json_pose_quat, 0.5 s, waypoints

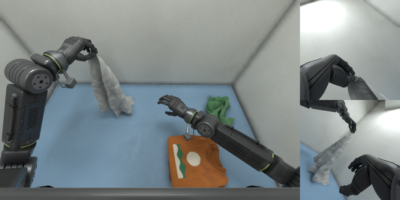R 451 -62 981, 46 54 -71, 45 54 71, 50, tips 13 8 105, 17 70 105, 3 71 105, -11 71 103, -23 72 92. L 531 200 1211, 64 -30 -71, -64 30 -71, 0, tips 13 -35 103, 18 -47 105, 4 -47 105, -11 -42 102, -23 -44 92. Base. Head 0 54. Camera 125 0 1498, 58 0 -82, 0 -100 0
{"right": {"position": [0.451, -0.062, 0.981], "rotation": [0.134, 0.317, 0.868, 0.358], "gripper": 0.050, "thumb": [0.013, 0.008, 0.105], "index": [0.017, 0.070, 0.105], "middle": [0.003, 0.071, 0.105], "ring": [-0.011, 0.071, 0.103], "little": [-0.023, 0.072, 0.092]}, "left": {"position": [0.531, 0.200, 1.211], "rotation": [0.206, -0.496, 0.779, -0.324], "gripper": 0.000, "thumb": [0.013, -0.035, 0.103], "index": [0.018, -0.047, 0.105], "middle": [0.004, -0.047, 0.105], "ring": [-0.011, -0.042, 0.102], "little": [-0.023, -0.044, 0.092]}, "base": [0.000, 0.000, 0.000], "head": [0.000, 0.951]}

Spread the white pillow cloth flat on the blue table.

{"right": {"gripper": 0.051, "thumb": [0.013, 0.007, 0.104], "ring": [-0.011, 0.071, 0.102], "little": [-0.024, 0.072, 0.092]}, "left": {"thumb": [0.014, -0.045, 0.099], "index": [0.017, -0.040, 0.102], "middle": [0.004, -0.044, 0.103]}}
